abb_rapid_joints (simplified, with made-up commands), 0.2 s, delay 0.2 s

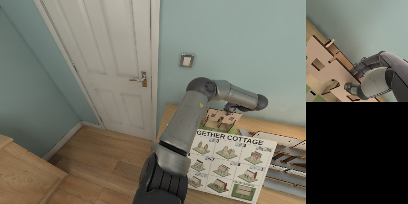R joints 21 120 10 75 95 -62 -87, -246 -626 179, 3 -5 -100, -3 -100 5, 15, tips 12 25 104, 20 53 105, 5 53 105, -8 34 56. Torso joints 748. Base. Head -75 40. Camera 71 -85 630, 20 -74 -64, -96 -27 0
MoveAbsJ [20.7,120.1,10.2,74.8,94.8,-62.4,-86.6], v10, fine, tool0;
g_MoveTo 15.4;
Set_thumb [12.3,25.3,104.1];
Set_index [19.6,53.2,105.4];
Set_middle [4.8,53.4,105.1];
Set_ring [-8.4,33.6,55.6];
Set_torso [747.6];
Set_base [0.0,0.0,0.0];
Set_head [-74.5,40.0];

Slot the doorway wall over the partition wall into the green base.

MoveAbsJ [36.7,122.8,-2.7,62.0,86.5,-62.1,-81.0], v400, fine, tool0;
Set_thumb [12.3,25.1,104.1];
Set_index [19.5,53.6,105.5];
Set_middle [4.4,53.0,105.1];
Set_ring [-8.4,33.6,55.7];
Set_base [0.2,0.0,0.0];
Set_head [-74.4,40.0];
